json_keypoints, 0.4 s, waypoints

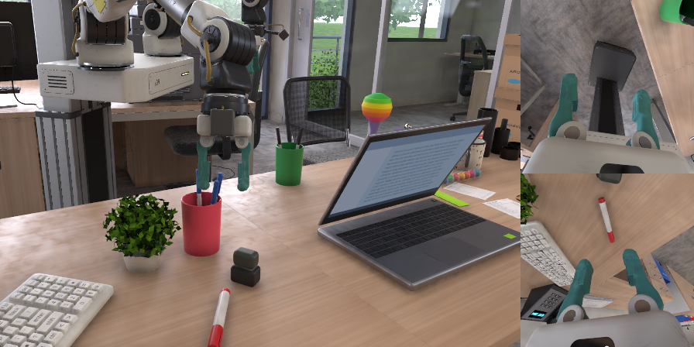R 477 -607 947, 6 -28 -96, 98 17 1, 40. L 351 120 1029, 0 0 -100, 0 -100 0, 72. Camera 651 -1212 1171, -19 93 -32, 98 21 3
{"right": {"points": [469.4, -574.2, 1062.2, 447.1, -612.5, 946.7, 506.3, -602.1, 947.5]}, "left": {"points": [350.9, 119.9, 1148.9, 350.6, 74.1, 1028.8, 350.7, 166.1, 1028.9]}}

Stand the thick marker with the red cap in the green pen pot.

{"right": {"points": [469.1, -573.9, 994.1, 446.9, -612.2, 878.7, 506.0, -601.7, 879.4]}, "left": {"points": [350.5, 119.8, 1080.2, 350.4, 73.9, 960.2, 350.3, 165.9, 960.3]}}
